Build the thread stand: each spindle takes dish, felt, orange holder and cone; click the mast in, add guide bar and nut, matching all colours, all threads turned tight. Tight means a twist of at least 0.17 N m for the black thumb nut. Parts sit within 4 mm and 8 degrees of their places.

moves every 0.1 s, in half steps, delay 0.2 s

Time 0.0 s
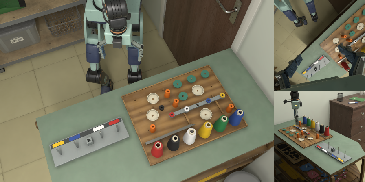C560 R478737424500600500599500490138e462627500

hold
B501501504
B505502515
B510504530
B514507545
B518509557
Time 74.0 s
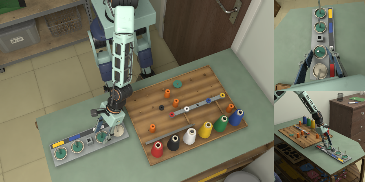C560 R455792360464589473439500579056e486659431

R534428529500496500500
R558442544500494500500
R573464556503492499500
R581484562503490499500
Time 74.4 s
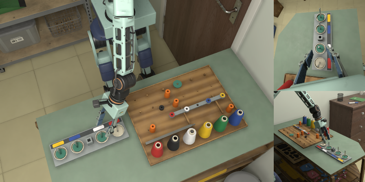C560 R460778364465589472437500578056e485649440

R582498563502490501500
R584506564502490501500
R584510564500490500500
R581510565501492498500e546492537
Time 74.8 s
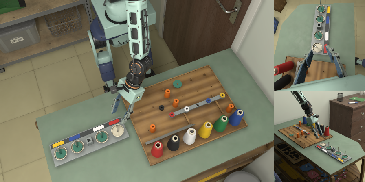C560 R477775378467589470432500573056e492642450

R582510563503492499500e542494535
R582510563502490501500e537496533
R581512565500490500500
R581510565501490498500
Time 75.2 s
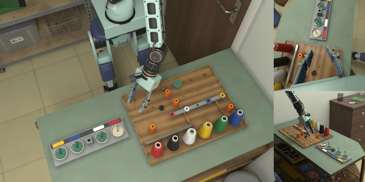C560 R495777391469589468427499568056e502640459

R584510564503490499500
R582510563502490501500
R582510563500490500500
R583510566500490500500
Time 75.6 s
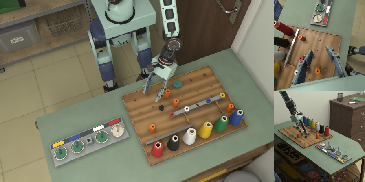C560 R511778404472590466422499563056e509639466

R581510565500490500500
R581514562500490500500
R581518560500490500500
R568526551500492500500
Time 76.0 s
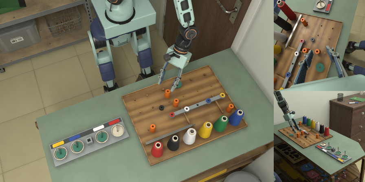C560 R531781419474589463417499556056e517640472

R548534538
R526532520503496499500
R509524505
R498512499501500498500
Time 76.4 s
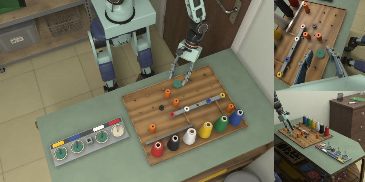C560 R544787429475589461415499552056e526645476

R498504499
hold
hold
R500500500
hold
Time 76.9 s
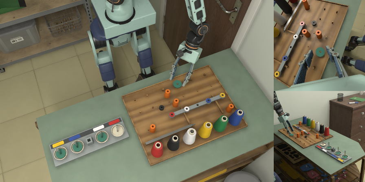C560 R544789429476589462414499552056e528647475

hold
R500514500
R500528500
R502530501
R502522501
R500512500
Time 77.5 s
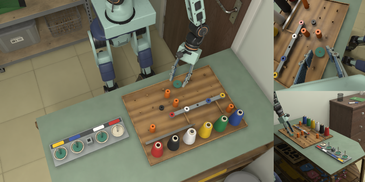C560 R544792429476589462414499552056e530649475

hold
hold
R500500500500500500483
hold
hold
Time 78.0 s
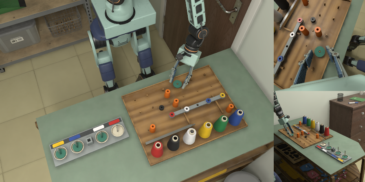C560 R544795429476589462414499552056e533651475

hold
hold
hold
R498496499
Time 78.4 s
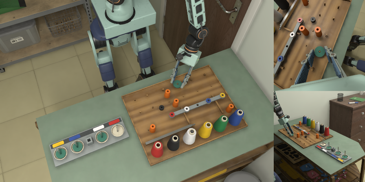C560 R544795429476589462414499552042e533651475

R498476499
R493454496
R478440482500502500500
R459438465500504500500
R441452449500506500500
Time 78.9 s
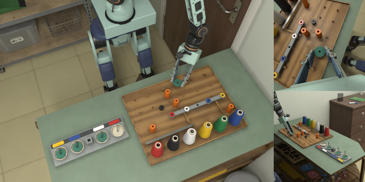C560 R544790429476589462414499552042e529648475

R428468438500508500500
R424482434500508500500
R422488433499508502500
R420490432499508502500
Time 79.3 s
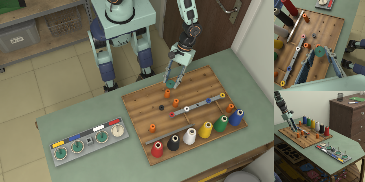C560 R532780419475589463417500555042e516640472

R422490433500508500500
R422492433500508500500
R422492433499508502500
R420492434499508502500
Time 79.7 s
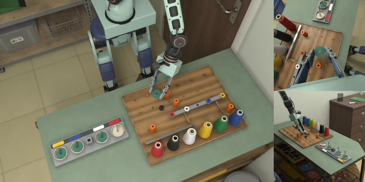C560 R515777404473590465420499560042e509639466

R422490433498508499500
R422490433498508499500
R422490433497508501500
R422492433499508502500
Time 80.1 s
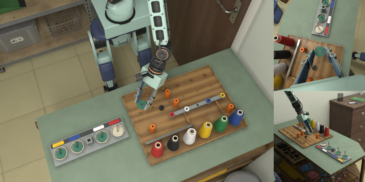C560 R498776390471590467424499565042e501640459

R424492434499508502500
R431496442497506501500
R443500453498504499500
R465504468
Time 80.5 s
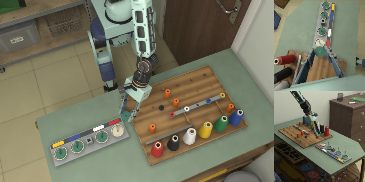C560 R481774375468589469428499570042e493642451

R485510485499502502500
R497508496
hold
hold
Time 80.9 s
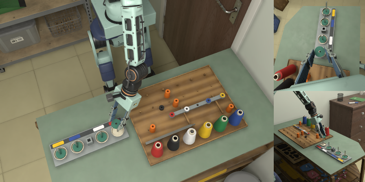C560 R472775368467589469430499571042e489645446

hold
hold
R500510500501500498500
R500520500
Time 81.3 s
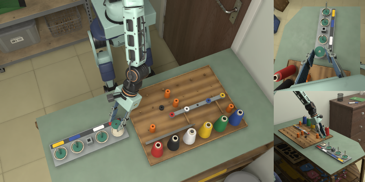C560 R472775368467589469430499571042e490645446

R500526500
R502530501
R500548500e530530477
R500564500
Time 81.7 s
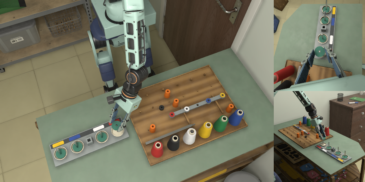C560 R472780368468589469430499571042e490647444

R501556498
R500538500
R500520500
hold
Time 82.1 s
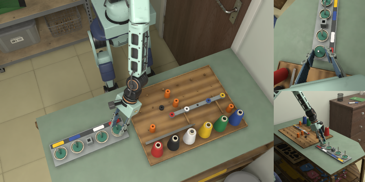C560 R472791368467589469430499571042e496654438

hold
R500500500500500500514
hold
hold
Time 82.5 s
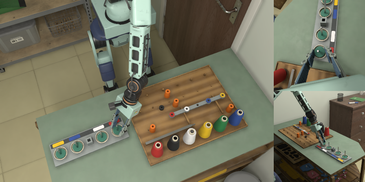C560 R472793368468589469430499571042e498656437

hold
R499496502
R500478500
R503456499
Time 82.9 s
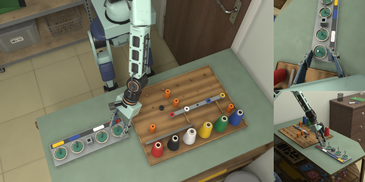C560 R472793368468589469430499571056e498656437

R515436501
R532428503500502500500
R559442503500504500500
R580464503
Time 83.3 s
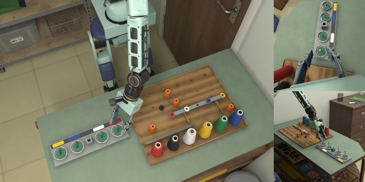C560 R475782368468589469430499571056e494650441

R592490505502504501500
R597506505500504500500
R598516506500504500500
R592518505500504500500
